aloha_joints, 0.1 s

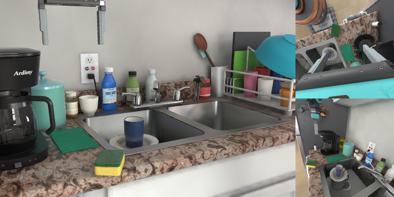R joints -46 10 75 1 95 47, 542 498 292, -3 1 -100, 2 100 1, 110. Camera -163 641 313, 89 -41 -22, -42 -91 0
[-0.794, 0.177, 1.314, 0.024, 1.662, 0.821, 1.00]

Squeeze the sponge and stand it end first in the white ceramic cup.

[-0.740, 0.142, 1.437, 0.108, 1.626, 0.845, 1.00]
